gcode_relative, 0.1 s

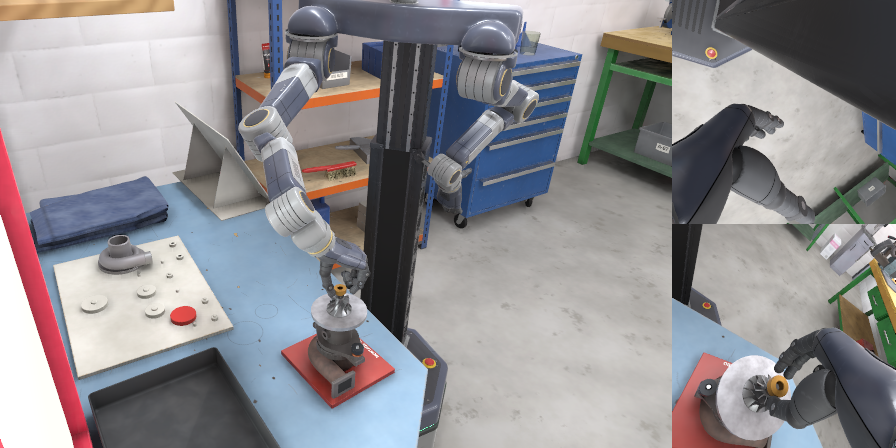R 529 25 208, 0 0 -100, -70 72 0, 28, tips 15 25 125, 23 68 125, 7 68 126, -10 40 66, -22 39 59. L -147 186 149, -91 39 -14, -2 29 96, 96, tips 15 12 123, 21 -106 124, 4 -106 125, -13 -107 122, -28 -104 102. Base. Camera 1377 268 869, -83 -25 -50, -31 95 3

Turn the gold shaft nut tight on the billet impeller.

T1 G91 G1 X-0.2 Y-0.5 Z-0.1 A0.1 B0.1 C0.1 S28.0
